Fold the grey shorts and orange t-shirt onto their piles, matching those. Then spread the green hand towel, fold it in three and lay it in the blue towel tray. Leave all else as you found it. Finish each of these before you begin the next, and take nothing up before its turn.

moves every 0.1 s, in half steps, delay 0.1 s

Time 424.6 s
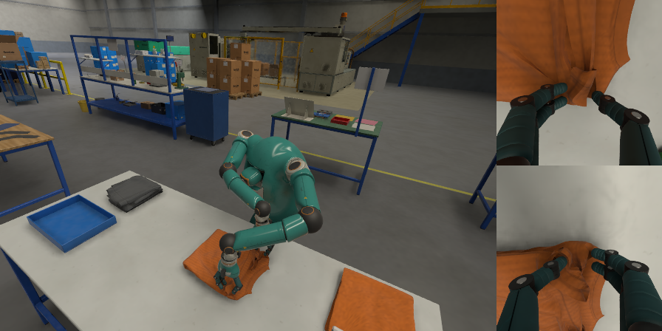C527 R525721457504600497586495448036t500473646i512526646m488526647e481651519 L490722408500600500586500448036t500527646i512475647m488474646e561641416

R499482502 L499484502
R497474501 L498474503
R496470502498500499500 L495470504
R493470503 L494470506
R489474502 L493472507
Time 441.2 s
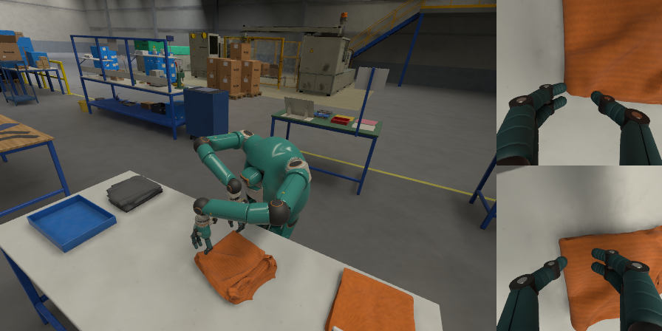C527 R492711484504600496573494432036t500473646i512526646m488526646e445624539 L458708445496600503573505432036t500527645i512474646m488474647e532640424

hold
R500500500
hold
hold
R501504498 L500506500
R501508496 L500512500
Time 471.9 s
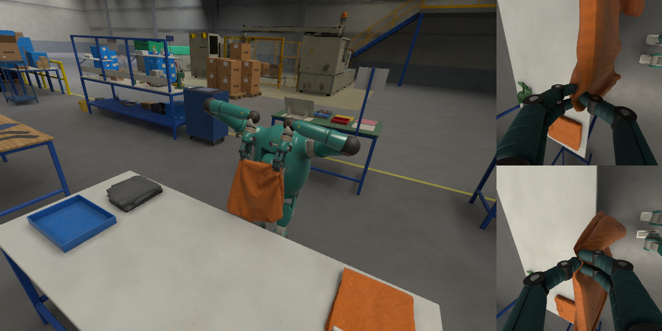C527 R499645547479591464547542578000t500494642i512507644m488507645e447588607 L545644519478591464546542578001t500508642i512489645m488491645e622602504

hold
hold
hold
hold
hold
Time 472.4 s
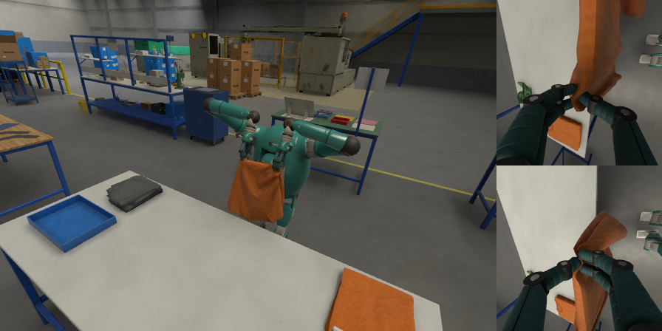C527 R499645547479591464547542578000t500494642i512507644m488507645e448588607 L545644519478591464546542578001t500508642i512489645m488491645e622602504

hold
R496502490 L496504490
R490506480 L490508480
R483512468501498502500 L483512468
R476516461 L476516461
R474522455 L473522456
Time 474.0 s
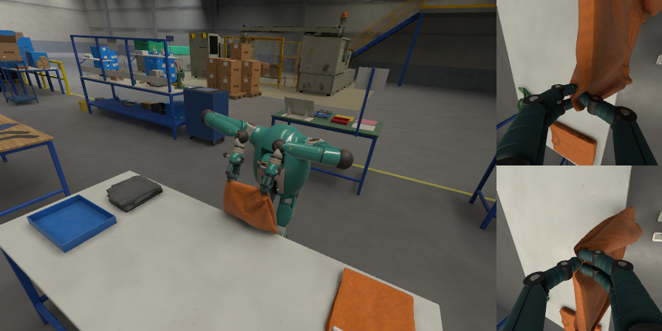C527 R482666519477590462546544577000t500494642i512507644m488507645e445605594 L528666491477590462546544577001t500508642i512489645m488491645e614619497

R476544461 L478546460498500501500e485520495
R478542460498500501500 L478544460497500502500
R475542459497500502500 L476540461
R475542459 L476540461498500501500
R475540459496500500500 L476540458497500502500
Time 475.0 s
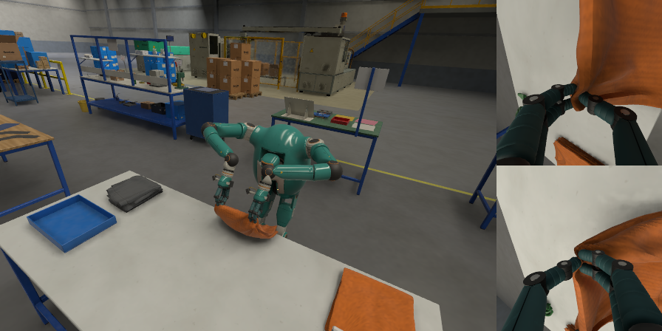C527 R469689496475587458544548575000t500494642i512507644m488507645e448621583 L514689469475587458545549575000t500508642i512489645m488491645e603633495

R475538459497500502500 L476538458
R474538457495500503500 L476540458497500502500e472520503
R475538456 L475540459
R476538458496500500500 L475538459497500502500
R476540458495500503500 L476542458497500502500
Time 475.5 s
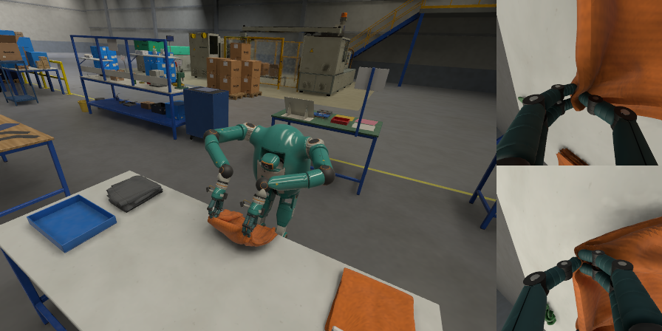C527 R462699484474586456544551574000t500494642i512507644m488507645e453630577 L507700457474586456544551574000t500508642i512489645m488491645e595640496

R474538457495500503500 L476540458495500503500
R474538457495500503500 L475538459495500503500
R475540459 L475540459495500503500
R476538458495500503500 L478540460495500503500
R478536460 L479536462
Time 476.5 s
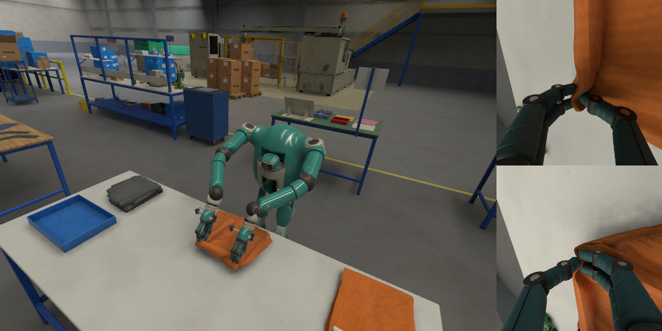C527 R450717465471582451541557571000t500494642i512507644m488507645e471650566 L496718438471583452543557571000t500508642i512489645m488491645e577653503

hold
hold
hold
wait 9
R496506498498500501500 L500504496498498501500
R495510496 L499510494497498502500
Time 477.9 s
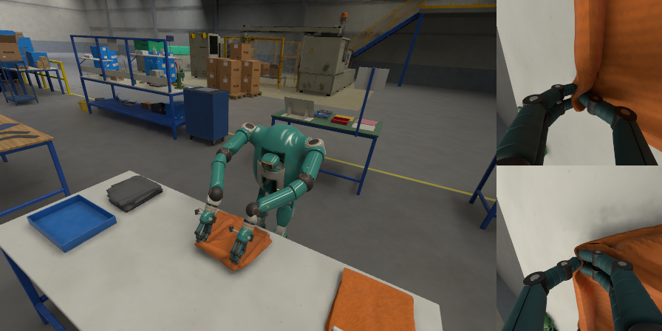C527 R450718465470582450541558570000t500494642i512507644m488507645e471650566 L496718438470582451542558570000t500507642i512489645m488491645e577653503

R496514493497500502500 L496514493497500502500
R495512491 L497512492497500502500
R494512494496500500500 L497510492497498502500
R494512494 L497512492496498500500
R493512493497500502500 L496512493496500500500
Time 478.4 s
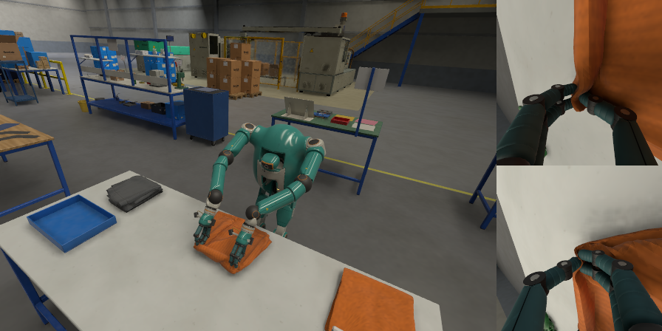C527 R448721463470580448541560569000t500494642i512507644m488507645e475654565 L495721435470580448540561569000t500507642i512489645m488490645e574656504

R497512492497500502500 L496512493497500502500
R497506495
L499502498
hold
hold
hold
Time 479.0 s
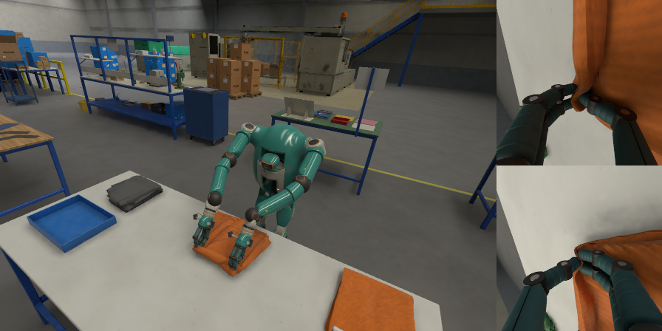C527 R448723462469579447540562568000t500494642i512507644m488507645e479656564 L494723435469579447540562568000t500507642i512489645m488490645e573657505

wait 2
R500500500500502500500t500520488i500483492m500482491 Lt500479488i500520490m500518491
Rt500508495i500494496m500493496 L499502498t500491495i500509495m500508495
R502500499t500489502i500511501m500510501 Lt500510502i500493500m500491500
Rt500477504i500521502m500520502 Lt500521503i500484501m500482501
Rt500475504i500522502m500522502 Lt500523504i500482501m500481502
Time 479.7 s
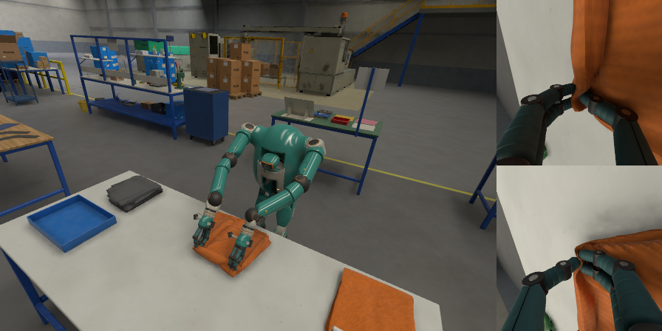C527 R448723462469579447541562568011t500486643i512514645m488514645e479656564 L494723434469579447540562568014t500515643i512484646m488484645e573657505

Rt500483502i500515501m500517501 Lt500518502
Rt500494500i500509501m500511500 Li500494500m500495500
Ri500505501m500507500 Lt500508501i500499500m500499500
Rt500501500i500504501 L501504502502502499500i500501500m500501500
R501496502 L502498503
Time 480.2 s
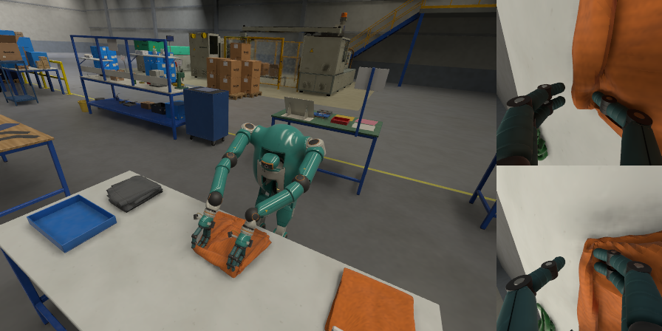C527 R448722462469579447541562567043t500470645i512529647m488531646e479656564 L494722434468579447540562567040t500528645i512471646m488471646e573657505

R503484505m500502500 L506486506502500499500t500507502
R506468510503500501500i500501500 L507468512502500499500e525472480
R511452517504500500500i500499500m500500501 L511452517503500498500
R515448524503500498500i500498500m500497500e448442518 L514448522506502499500t500499500
R515456528503504493500m500496500e458448516 L516454526507502496500t500496499
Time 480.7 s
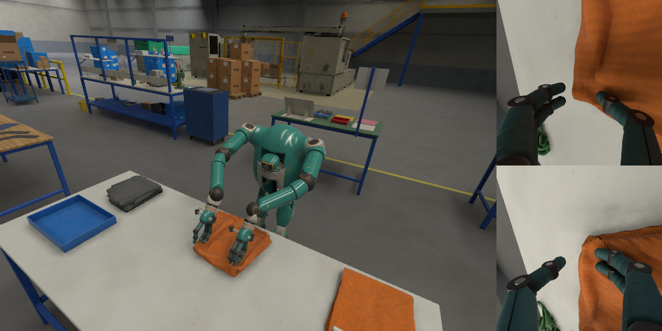C527 R451714466469580449541560569043t500471645i512530647m488532647e467646567 L497714438469581449542559569046t500534646i512472646m488472647e580650501

R516468530505512490500i500498500e471462513 L519466526506504494500t500495499
R514478531506518487500e479472511 L519476526507506493500
R512480530505522485500 L522480524509506492500
R510478531502524485500m500499500 L522478524509506492500
R508484535503524486500 L525482525509506492500
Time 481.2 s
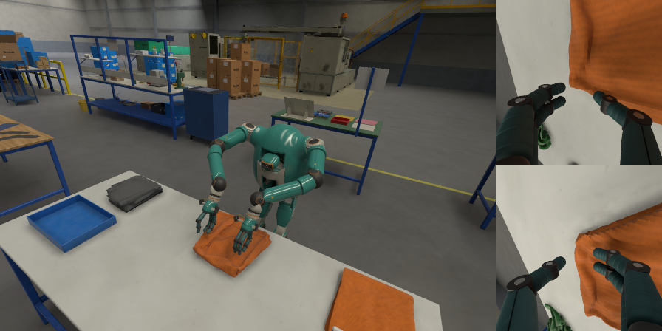C527 R454707474470585457559552562040t500471645i512528647m488529646e460637571 L503706446473586456549551571041t500530645i512472646m488472647e587644498

R504486537505524485500 L526484524509506492500
R504484537505524485500 L528484523509506492500
R501486539505524485500 L531486521508508490500
R499488540504524483500 L531488521508508490500
R496488543504524483500 L531488521509506492500
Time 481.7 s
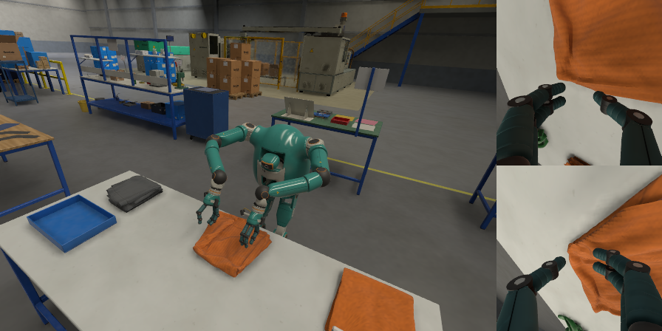C527 R455703485474590466578540548040t500471645i512528647m488528646e454633576 L511703452477591465557542571041t500530645i512472646m488472647e595640496

R495490545505524485500 L534490521509506492500
R493492546503524486500 L536490520509506492500
R490492548503524486500 L539492518509506492500e527482498
R488492550505524485500 L541494517508506490500
R487494551505524485500 L541494517508508490500
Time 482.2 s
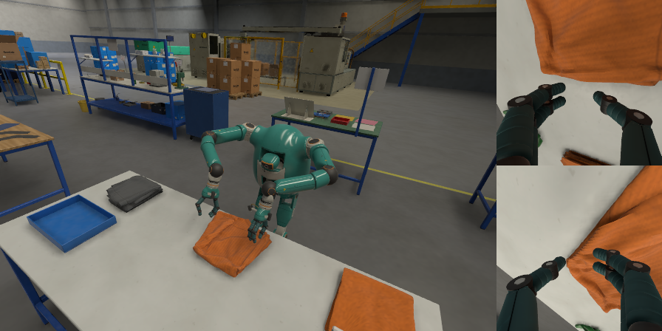C527 R453700498480594474591528529040t500471645i512528647m488528646e446630584 L521700457483595473564532570041t500530645i512472646m488472647e602636495

R485498552504524483500 L542498519509508492500
R484496550505524485500e471488537 L541496517509506492500
R483498548504522488500e474488535 L539496514507504493500
R486500542503518489500e479494531 L532498511506504494500
R488498531502512492500 L526498508504504495500
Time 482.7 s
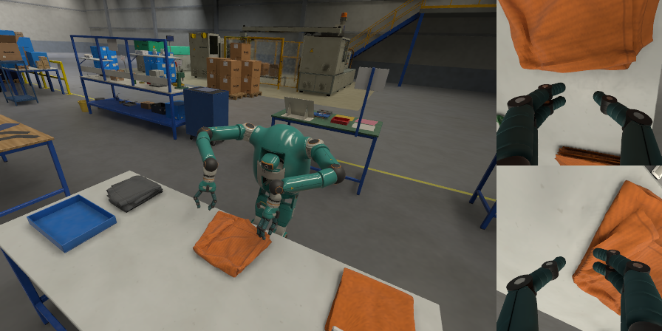C527 R449700512487597481598515510040t500471645i512528647m488528646e438628594 L532699462488597481570522568041t500530645i512472646m488472647e610634495

R491500520501508494500 L518502506504502495500
R496502509
hold
L500498500
hold
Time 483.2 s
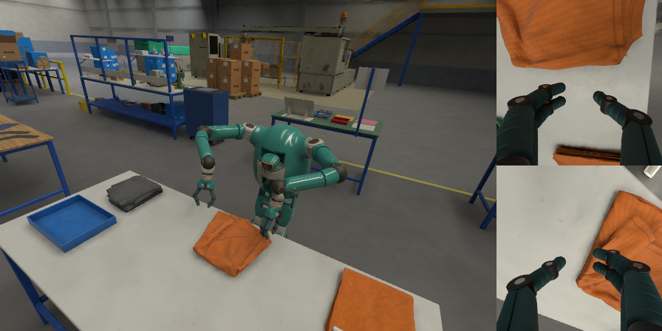C527 R448699514489598482599513506040t500471645i512528647m488528646e437628596 L534699463490598483571520568041t500530645i512472646m488472647e611634495

R503502501502502499500 L499500503500504500500
R507504500502504499500 L497502507500508500500
R513506502501506497500t500502500i500498500m500499500 L494504513501512497500t500498500i500501500m500502500
R518508503502508496500t500505499i500495499m500496499 L494504520500518496500t500494499i500504499m500505499
R523510502504512495500t500502500i500498500m500499500 L491506527500524496500t500498500i500501500m500502500
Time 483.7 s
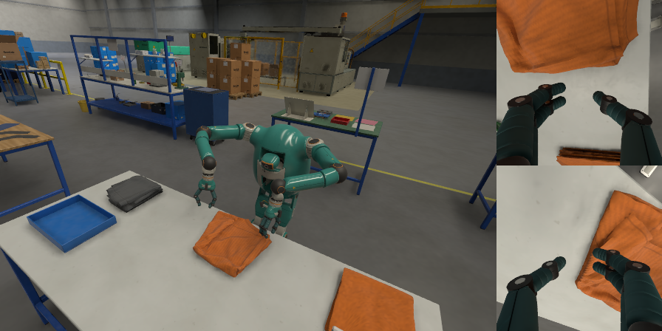C527 R451701515490598484599510502037t500473645i512527647m488527646e437628595 L533700466490598484577518561038t500528645i512473646m488474646e611634495

R527514502504514495500m500499500 L490506530500526496500t500493498i500506499m500506499
R529514501504514495500 L490508530501528494500t500501501i500500501m500499501
R528514504503514493500m500499500 L490508530501530494500
R528514504505514492500t500501500i500498500 L489508532501530494500t500502501i500499501m500498501
R530514503505514492500t500505499i500496499m500497500 L489506532500528496500
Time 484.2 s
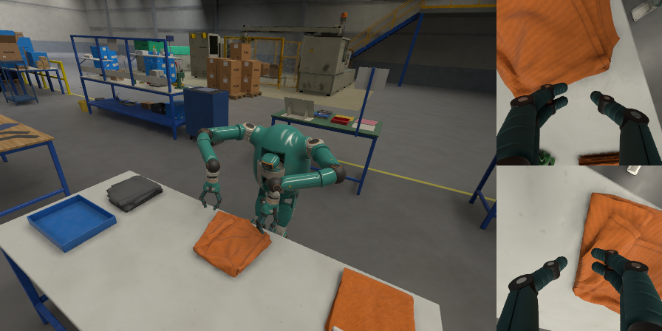C527 R458704516494599489599505489035t500474645i512526647m488526646e439630592 L531702474490599487591514538035t500526646i512474647m488475647e609635495

R529512501504514495500t500501500i500498500m500499500 L489506532500528496500t500499500i500501500m500501500
R528512504504514495500t500506498i500495498m500495499 L489508532501530494500e488496500
R528514504503514493500t500500501i500499500m500499500 L488508531501530494500t500498499i500502499m500503499
R528514504503516493500t500499501i500501501 L488506531500528496500t500499500i500502500m500501500
R530514503506516494500t500499501i500501501 L489508532501528494500t500498499m500502499
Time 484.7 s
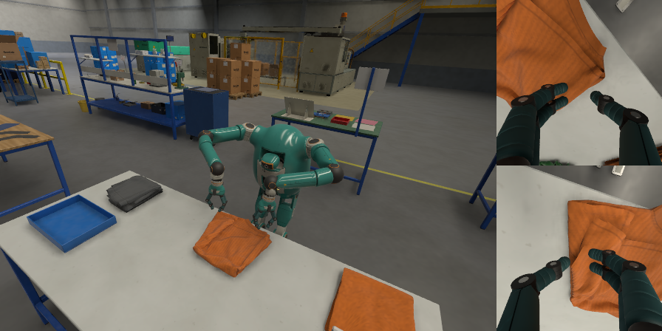C527 R466708516498600492597500476029t500477645i512522646m488523646e441633589 L528704483492599489599510512031t500525645i512476646m488476647e607635495

R530512503506514494500t500499500m500500501 L491508531501528494500t500494499i500504499m500504499
R527512502503514493500t500502499i500498499 L491508531500528496500t500498500i500501500m500502500
R527514502503514493500t500505499i500496499m500497500 L489508532500528496500t500494499i500505499m500505499
R528514504503514493500t500501500i500499500m500499500 L488506531501528494500t500501500i500501500m500500501
R525512503504512495500t500506498i500495499m500495498e507502489 L491506527501526494500t500501501
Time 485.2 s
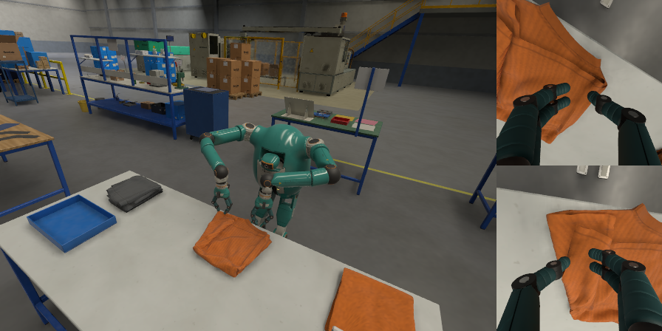C527 R474712517503600496593496462025t500479645i512521646m488522647e444636586 L525706491494599492599505486023t500520644i512480646m488480646e603636495

R523508502502510496500t500498501i500501501m500499500 L493506523500522496500t500503501i500499501
R517506501502508496500 L495506519501516497500
R510504501 L496500512499510498500
R503504501502502499500i500501500
L498500501500502500500
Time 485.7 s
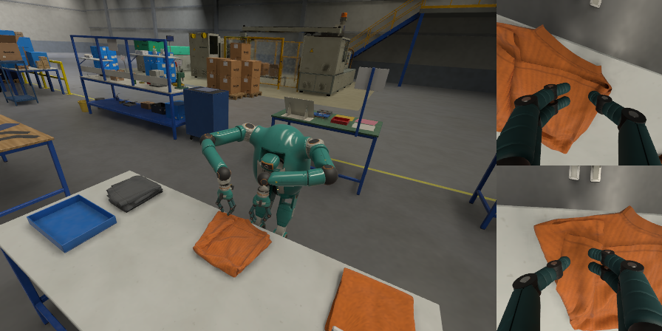C527 R478713518505600498590495457026t500478646i512521647m488521647e445636584 L524707495496600492596502472027t500522645i512479647m488479647e600637495

hold
hold
R500502500499504498500
R497504499497510499500
R497508499496514498500
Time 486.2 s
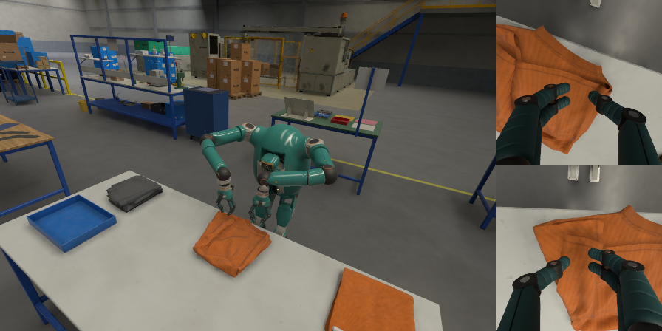C527 R478714518505600497588494454026t500478646i512521647m488521647e444636585 L524707495495600492596502472027t500522645i512479647m488479647e600637495

R497512499497518495500
R496516498497522495500
R496518498495524496500
R499522498497520495500
R500526500498516497500
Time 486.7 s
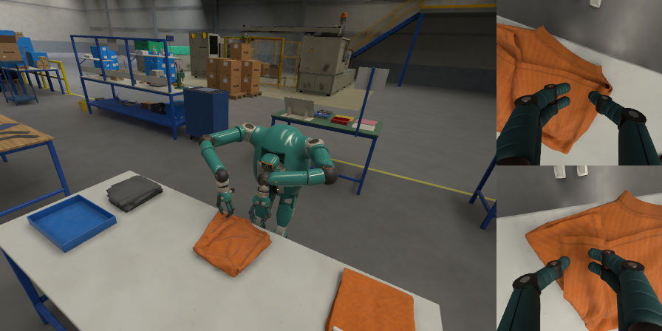C527 R477718517509599493578489438027t500478646i512521647m488521647e442640587 L524707495495600492596502472027t500522645i512479647m488479647e600637495

R500526500
R500528500
R500524500
R500518500
hold
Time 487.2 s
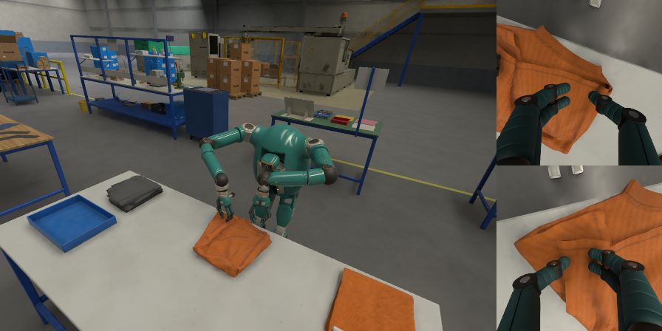C527 R477725517509599492575488435026t500478646i512521647m488521647e443644587 L524707495495600492596502472027t500522645i512479647m488479647e600637495

hold
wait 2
R500502500
R500504500
R501506502
hold
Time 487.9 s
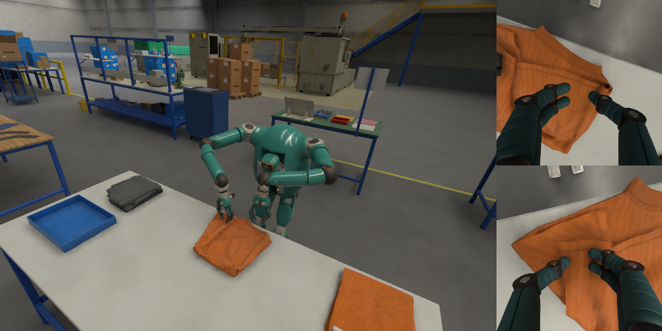C527 R477726517509599492575488435026t500478646i512521647m488521647e443644587 L524707495495600492596502472027t500522645i512479647m488479647e600637495

R502504499
R502506499
R500506500
hold
R500502500m500501500
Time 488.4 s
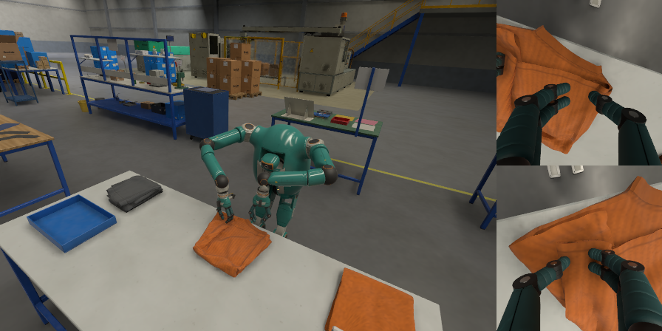C527 R477726517509599492575488435026t500478646i512521646m488521647e443645587 L524707495495600492596502472027t500522645i512479647m488479647e600637495

R500504500
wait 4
R500504500501500497500
R500506500t500502500i500499500m500499500
R500506500499502498500t500506498i500496499m500496499
R500504500498500497500t500514495i500489497m500490497
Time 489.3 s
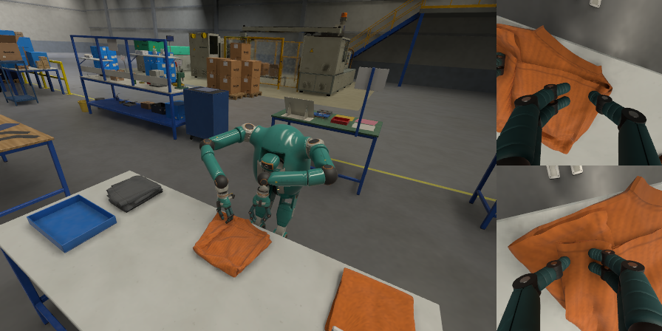C527 R477727517510599492575487435025t500479645i512521646m488521646e443645587 L524707495495600492596502472027t500522645i512479647m488479647e600637495

R500504500497500495500t500523489i500481493m500482493
Rt500527486i500478491m500478491
R498502501496500498500i500482493m500482493
R500502500495500496500t500514493m500486495
R500504500497500495500t500515492i500486494m500485494
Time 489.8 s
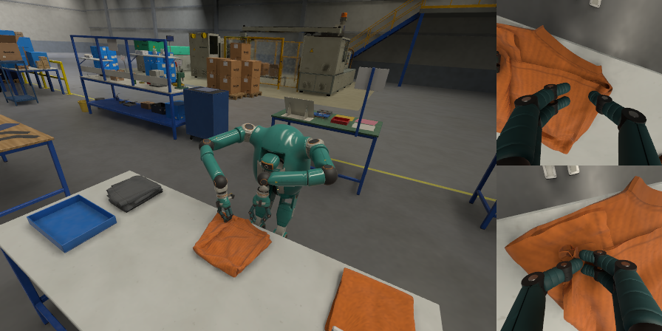C527 R477727517513598489574483435000t500496638i512508643m488508642e441646589 L524707495495600492596502472027t500522645i512479647m488479647e600637495

R498502501497500495500i500485494
R498502501497500495500t500516491i500485493m500484493
R500504500497500495500i500484493
R500506500498500497500t500517491
R500504500496500498500i500484492m500483492
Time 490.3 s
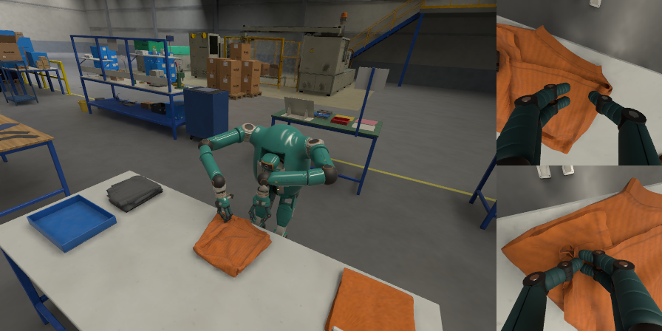C527 R477728517518597486574477436000t500496640i512507644m488508643e440647591 L524707495495600492596502472027t500522645i512479647m488479647e600637495

R500504500496500498500
Rt500518490i500483492
Rt500518489
Rm500482491
Rt500518489i500482491
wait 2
R500500500
R499494498501500502500
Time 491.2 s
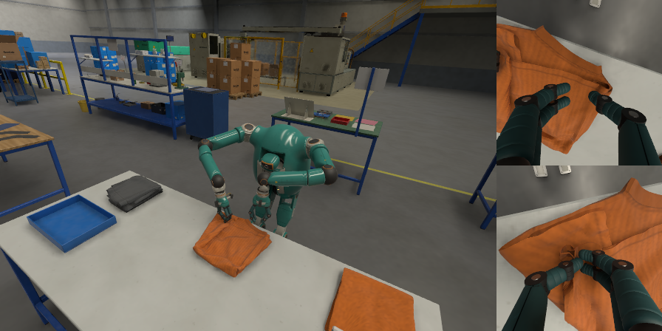C527 R477728517519597484573475437000t500497640i512507644m488508644e439648592 L524707495495600492596502472027t500522645i512479647m488479647e600637495

R496486498500500504500
R495478496499500506500
R493474497499502506500
R493472497500502507500m500482491
R495472496500500507500
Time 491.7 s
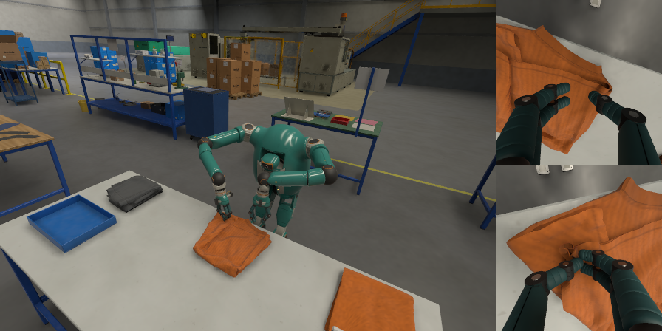C527 R476723516515598483574478436000t500497640i512507644m488508644e439644592 L524707495495600492596502472027t500522645i512479647m488479647e600637495

R495472496500500507500
R493472497500500507500
R493470497497500507500m500482491
R494474499499500506500t500519489
R494476499499502506500
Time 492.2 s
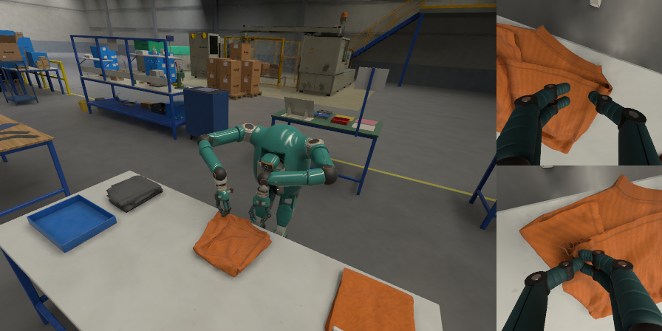C527 R474715516508598482575482436000t500497641i512507644m488507644e439639592 L524707495495600492596502472027t500522645i512479647m488479647e600637495

R496482498i500482491m500481491
R497488499499500503500t500519488i500481490
R499494498
Ri500480490m500480490
hold
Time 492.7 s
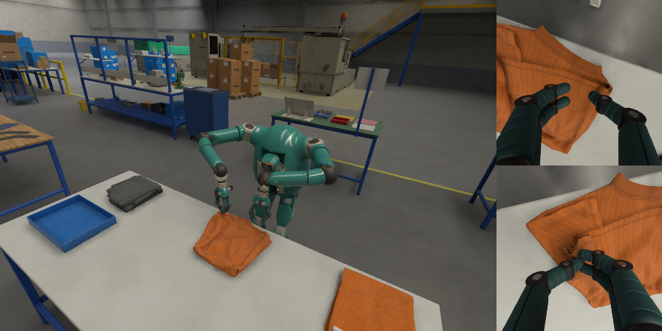C527 R473711515505598481575484436000t500497641i512507645m488507645e439637592 L524707495495600492596502472027t500522645i512479647m488479647e600637495

hold
R497492499498500501500t500520488
R492482498494500501500t500520487
R487472494489500502500e492480514
R483466492489500502500
R483460487488500503500
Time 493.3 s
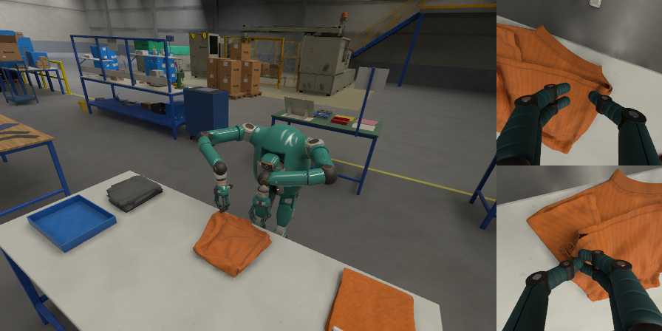C527 R471706514504597476575481437000t500497641i512506645m488507645e437633594 L524707495495600492596502472027t500522645i512479647m488479647e600637495

R482460485485500502500
R482458483483502503500
R485460479483502503500 L500500500
R487462475485500502500
R486464473487500501500i500480489
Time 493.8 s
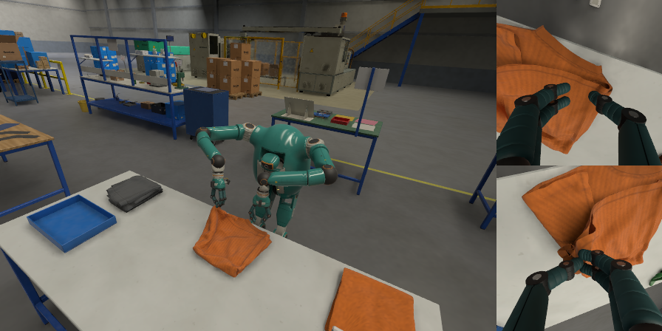C527 R467695509501593463576475440000t500497641i512506645m488507645e435630598 L524707495495600492596502472027t500522645i512479647m488479647e600637495

R487464471486500499500
R487466468484500501500
R490468464485500502500
R490468461485500502500e506490491
R493472462487500501500e505490490
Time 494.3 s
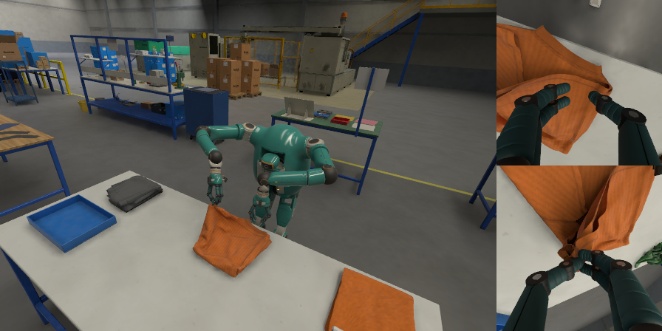C527 R463686500501587451576467444000t500497641i512506645m488507645e436628597 L524707495495600492596502472027t500522645i512479647m488479647e600637495

R494478464488500500500
R497486472491500501500
R496484479491502501500
R498494489
R501500497
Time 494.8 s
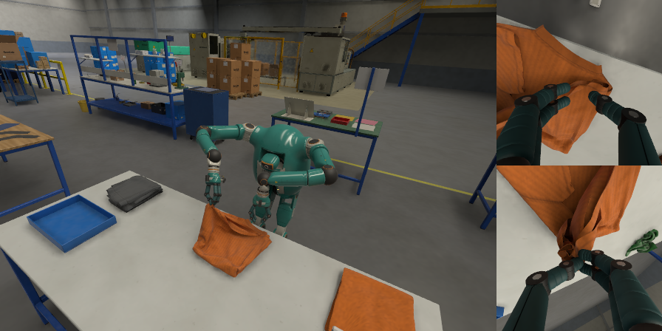C527 R462681492500582443576463446000t500497641i512506645m488506645e437628595 L524707495495600492596502472027t500522645i512479647m488479647e600637495

hold
hold
hold
hold
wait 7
R500502507503500501500
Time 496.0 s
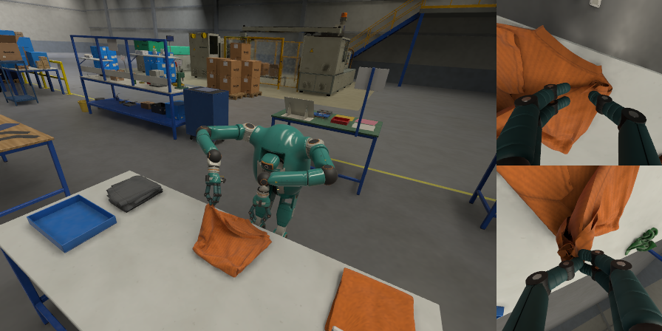C527 R462681492500582443576463446000t500497641i512506645m488506645e437628595 L524707495495600492596502472027t500522645i512479647m488479647e600637495

R501508516
R501512525506500501500
R502518534508500502500
R504520540511500503500
R503524543511500503500
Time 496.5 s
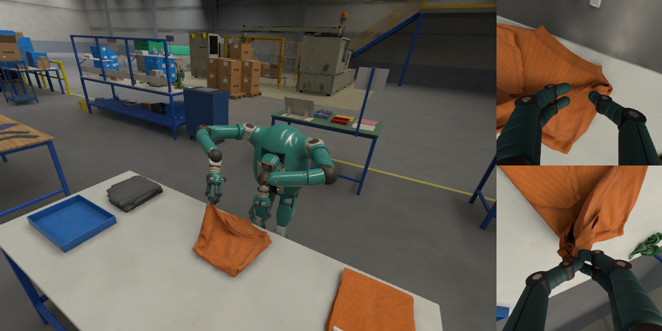C527 R463685499498585448576467444000t500497641i512506645m488506645e435627598 L524707495495600492596502472027t500522645i512479647m488479647e600637495

R504524545511500503500
R504524545513500502500
R504524545513500502500
R507524542511502503500
R506524541512502504500e496494509
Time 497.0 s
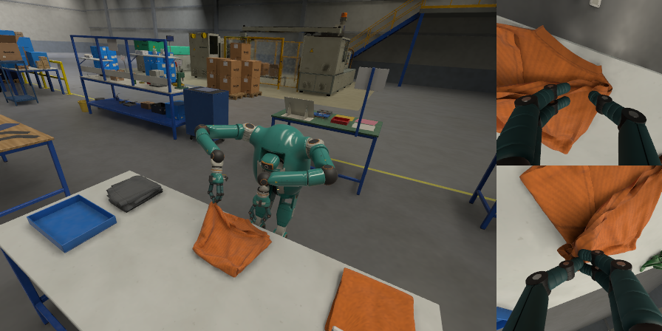C527 R464691511496590457576475440000t500497641i512506645m488507645e433628603 L524707495495600492596502472027t500522645i512479647m488479647e600637495

R506526541511500503500e498494508
R507526542511500503500
R507528542511500503500
R509526541509502504500
R511526540509502504500
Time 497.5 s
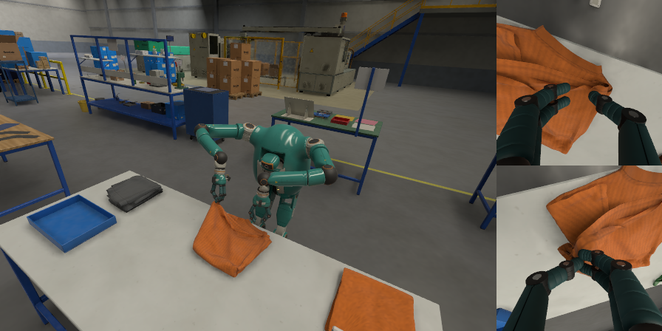C527 R466698523493594466577483438000t500497641i512506645m488507645e432627605 L524707495495600492596502472027t500522645i512479647m488479647e600637495

R511528540509500504500t500520487
R510528539508500505500
R511528540508502505500
R511528540509502504500
R510528536509500504500
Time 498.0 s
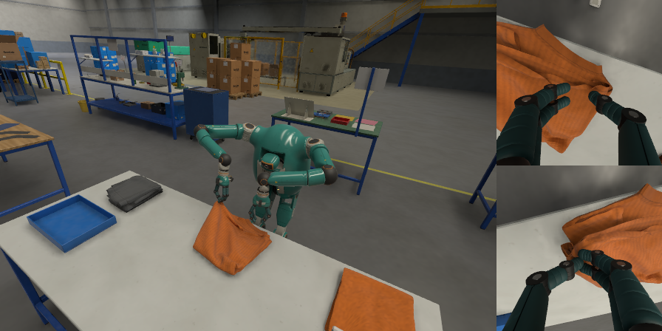C527 R469706534489596474576491436000t500498641i512506645m488507645e431630606 L524707495495600492596502472027t500522645i512479647m488479647e600637495

R510524531507500503500
R509518525504500502500
R504514518504502502500m500480489
R504508510
hold
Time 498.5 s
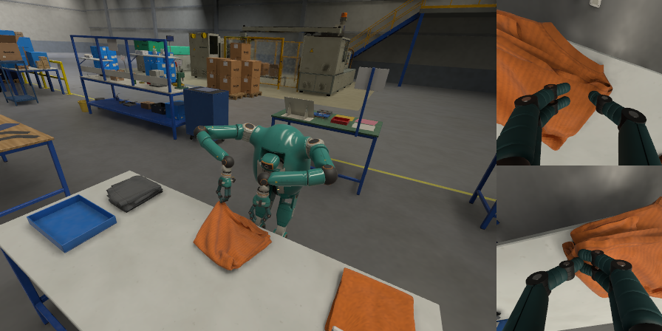C527 R470711540487597478576496435000t500498641i512506645m488507645e431631606 L524707495495600492596502472027t500522645i512479647m488479647e600637495

hold
hold
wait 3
L499500503500496504500i500499500
R499498498499498498500 L498498508503492508500t500502500i500498500m500498500
L497496511503488512500
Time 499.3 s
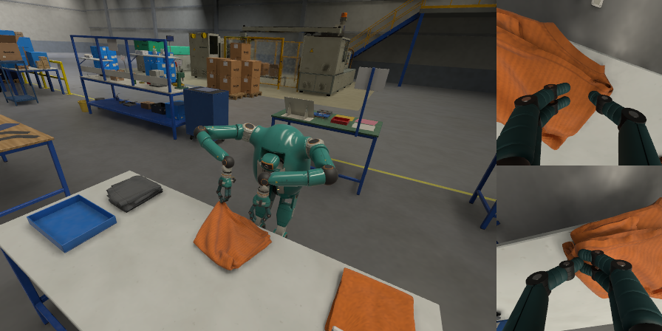C527 R470711540487597477576495436000t500498641i512506645m488507645e431631607 L524707496493599493597505475027t500523645i512478647m488479647e602637495

R499496498499500498500 L495496515503486517500t500503500i500497500m500496500
R499496498498500497500 L495498519504484521500e532502499
R499496498498500497500 L495498522503482524500t500503500i500496500m500496500
R499496498498500497500 L494498520503480524500t500503500
R499494498498500497500 L492498521505480523500t500504500i500497500m500497500
